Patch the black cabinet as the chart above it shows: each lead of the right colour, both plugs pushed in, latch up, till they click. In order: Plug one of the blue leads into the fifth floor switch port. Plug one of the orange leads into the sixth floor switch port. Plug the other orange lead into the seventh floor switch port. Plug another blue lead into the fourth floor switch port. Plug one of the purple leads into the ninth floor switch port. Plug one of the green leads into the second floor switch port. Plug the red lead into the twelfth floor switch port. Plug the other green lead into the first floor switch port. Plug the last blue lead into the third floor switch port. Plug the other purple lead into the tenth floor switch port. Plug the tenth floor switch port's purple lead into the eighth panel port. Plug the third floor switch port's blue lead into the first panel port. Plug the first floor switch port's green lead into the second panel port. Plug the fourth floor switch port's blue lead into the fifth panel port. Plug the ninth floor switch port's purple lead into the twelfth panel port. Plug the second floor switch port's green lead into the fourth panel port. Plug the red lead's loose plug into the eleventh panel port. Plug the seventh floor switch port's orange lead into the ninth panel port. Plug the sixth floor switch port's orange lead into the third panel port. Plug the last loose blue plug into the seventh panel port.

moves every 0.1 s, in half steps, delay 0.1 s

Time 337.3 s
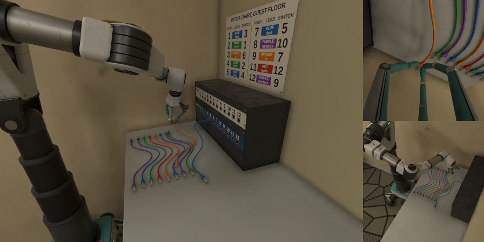C524 R476594470481588543405493471007t500479698i504502699m496501699e469499354

R442402436522498505500t500509497i485492493m515493493e517464373
R456396434526498505500t500511497i483491492m517492492e509464370
R476386434529500506500t500512496i481490491m519491491
R488384434531502506500
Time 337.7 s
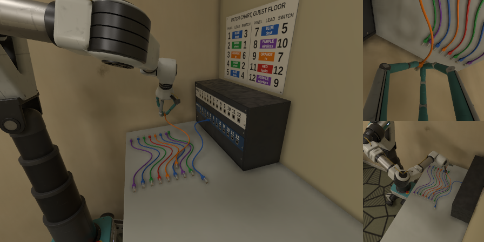C524 R468576460479581555405496470007t500480698i504501699m496501699e471493332

R499380433531504506500
R505380434534504504500
R511382433532504504500e466476377
R519386430532506504500e461476384
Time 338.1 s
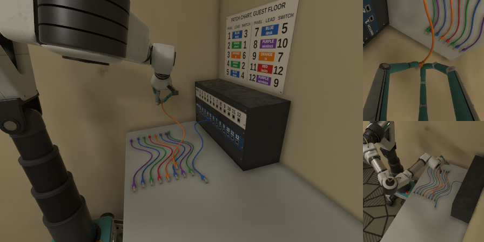C524 R469555449478568570404499472006t500480698i504502699m496501699e467490310

R532392426528506504500
R541400421524506503500t500507498i487493494m513494494
R549404418522506501500
R553408418522508501500
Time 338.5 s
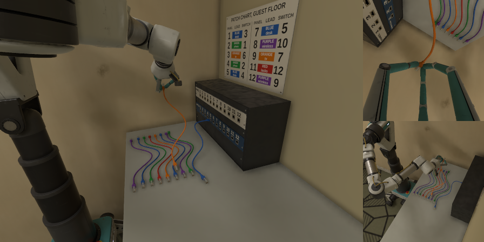C524 R476537436481556580403501476007t500479698i504502699m496501699e460486292

R555412416520508501500e451492427
R559416419520508503500e454490435
R567426420516506502500e462494451
R574440425514506500500e470500464
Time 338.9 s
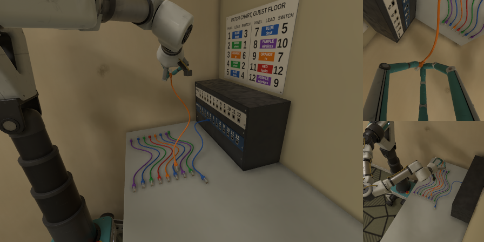C524 R487522422484546587402503481007t500479698i504502699m496501699e452485280

R584456430510504499500e483504480
R587468435508504499500e493500491
R589478437506504501500
R589482437504506501500
